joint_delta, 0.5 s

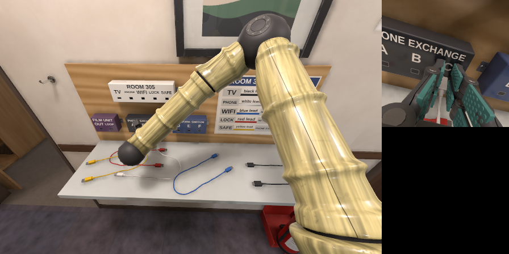R joints 123 4 54 119 44 91 134, 725 95 143, 94 -18 -30, -18 -98 0, 14. Torso joints 559. Head -7 36. Camera 137 -12 573, 80 -10 -59, -13 -99 0

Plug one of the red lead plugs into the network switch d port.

R501500504500504502501513
